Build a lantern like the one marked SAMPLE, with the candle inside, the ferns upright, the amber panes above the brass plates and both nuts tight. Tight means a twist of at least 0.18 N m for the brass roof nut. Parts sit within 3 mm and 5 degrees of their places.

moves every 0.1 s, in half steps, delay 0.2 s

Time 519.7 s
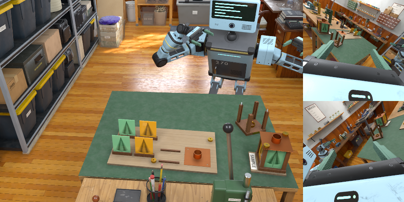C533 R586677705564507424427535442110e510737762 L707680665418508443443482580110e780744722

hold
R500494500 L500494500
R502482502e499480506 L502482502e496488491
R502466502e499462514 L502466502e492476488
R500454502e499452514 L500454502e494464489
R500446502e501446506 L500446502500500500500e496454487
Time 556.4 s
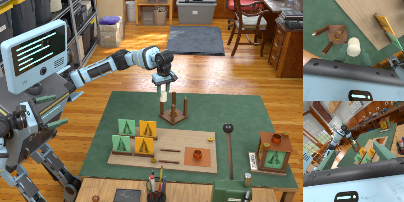C533 R412653477582506557552535422110e342712407 L514706585497600504412499452036e454673624

L540500557500480498500
L529506540500486500500
L516516522502492498500
L507524507502496498500
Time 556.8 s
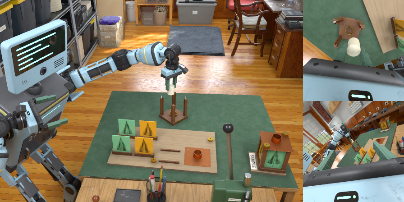C533 R412653477582506557552535422110e342712407 L523706600497600503422499438036e455673621

L502518502
hold
hold
hold
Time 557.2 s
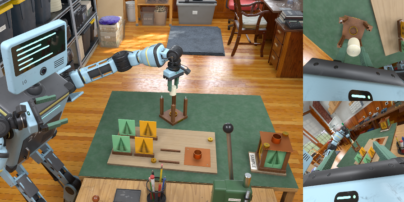C533 R412653477582506557552535422110e342712407 L525710602497600504424500435036e455674622

L504522499498502500500
L510546500
L508562502
L504564501
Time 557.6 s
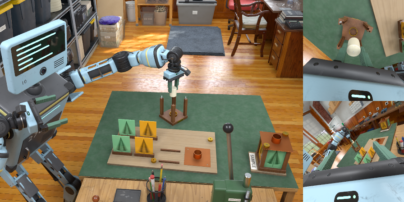C533 R412653477582506557552535422110e342712407 L525715601497600504423500436036e456677623

L502566500
L500566500
L500564498
L500562500
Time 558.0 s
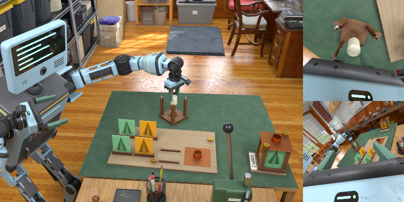C533 R412653477582506557552535422110e342712407 L526729602497600504423500436036e456683626

L500550500
L500534500
L500516500
L500506500
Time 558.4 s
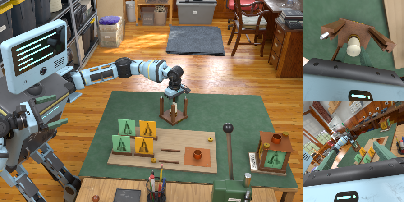C533 R412653477582506557552535422110e342712407 L526740602497600503423500436036e456688628

L500500500
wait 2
L500500502
L500502502500502498500
L500508502
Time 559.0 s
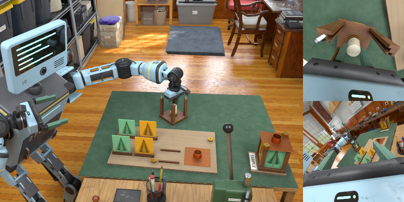C533 R412653477582506557552535422110e342712407 L526741602497600503423500436036e456688628

L500510500500500500500
L500512500
L500512498
L500512500
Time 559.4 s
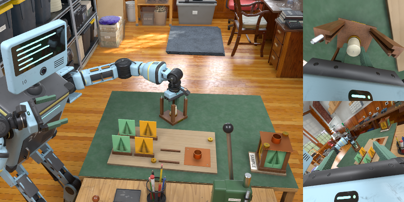C533 R412653477582506557552535422110e342712407 L526743602498600504423500437036e456689629

L500510500
L500508500
hold
hold
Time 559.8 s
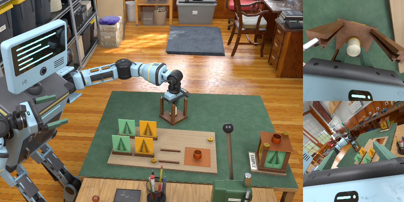C533 R412653477582506557552535422110e342712407 L526745602498600504423500437036e456690629

hold
L500500500500500500516
hold
hold
hold
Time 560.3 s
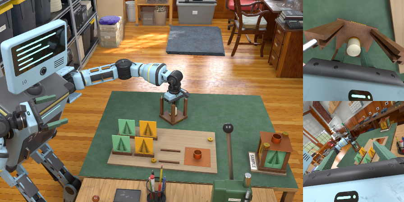C533 R412653477582506557552535422110e342712407 L526746602498600504423500437052e456690629

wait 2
L500472500
L500440500
L500412500
L498402500500500500478
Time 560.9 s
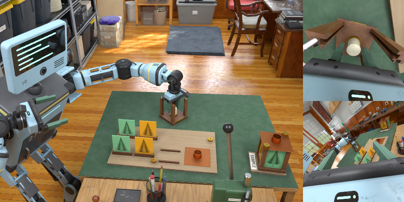C533 R412653477582506557552535422110e342712407 L526741602498600503423500437052e456688629

L497406495498498500500
L491424486498496498500e495462493
L480450467495492493500e489474516
L468470447492488490500e486486530
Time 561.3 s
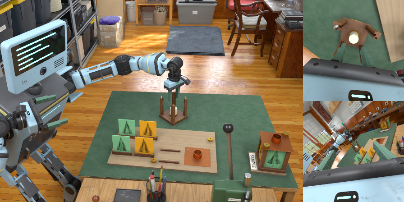C533 R412653477582506557552535422110e342712407 L525722601498600502423500436031e455679626

L453488427488482487500
L444496411485478483500
L439500406483478482500
L439500406483478482500
